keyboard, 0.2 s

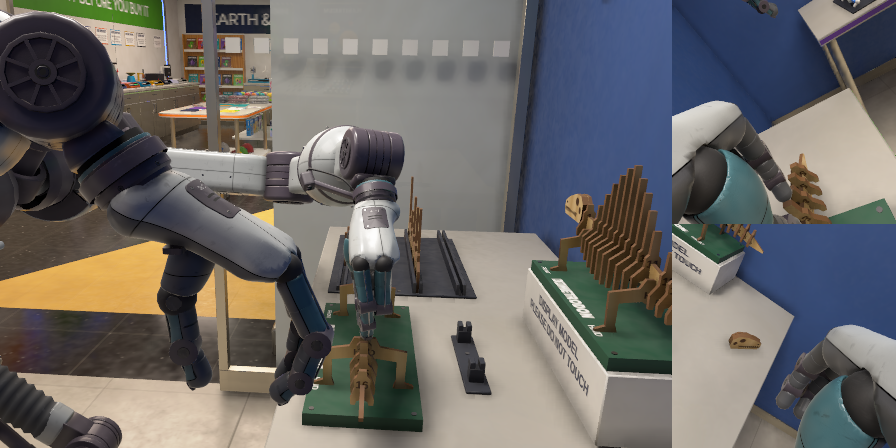R -73 240 404, 0 100 -1, 100 0 -7, 50, tips 22 23 153, 30 93 155, 6 94 154. L 48 347 713, 1 100 -8, -10 8 99, 5, tips 21 -39 153, 24 -76 155, 9 -54 84. Base. Camera 489, 0 28 96, 100 -1 0

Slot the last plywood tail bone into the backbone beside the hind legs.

L> r14 w2 x1 thumb 0 -1 0 middle 0 -1 2
